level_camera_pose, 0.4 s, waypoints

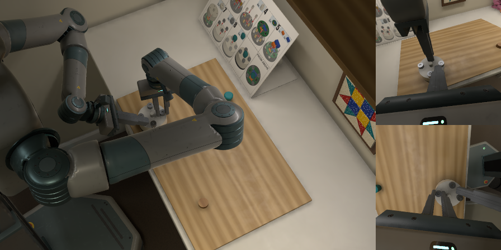R -122 1461 936, 0 100 0, -97 0 -25, 19. L -182 1461 896, 77 61 19, 24 0 -97, 0. Base. Camera 1534, -2 86 52, 100 2 0
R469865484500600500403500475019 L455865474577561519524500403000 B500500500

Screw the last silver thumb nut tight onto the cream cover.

R469865484500600500419500558013 L455866474576562519524500403000
